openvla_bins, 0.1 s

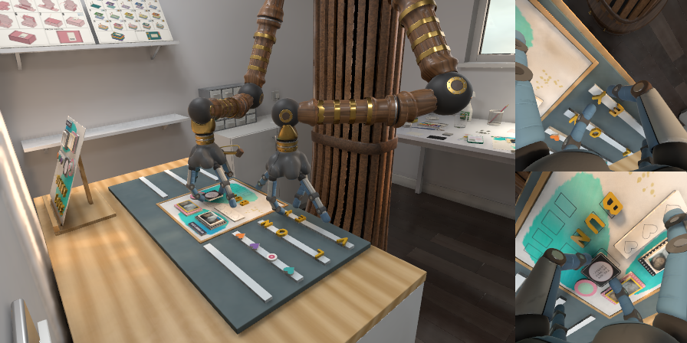R -157 74 1102, 6 93 37, -79 27 -55, 55, tips 0 -37 179, 134 0 166, 0 37 179, -134 0 167. L 94 104 978, 6 93 36, 79 -27 55, 38, tips 0 29 179, 146 0 157, 0 -29 179, -146 0 158. Base. Camera 505, -6 -93 -36

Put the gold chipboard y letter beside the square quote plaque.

128 131 129 128 128 128 52 128 128 128 128 128 128 128 128 128 128 128 128 128 131 129 128 128 128 49 128 128 128 128 128 128 128 128 128 128 128 128 128 128 128
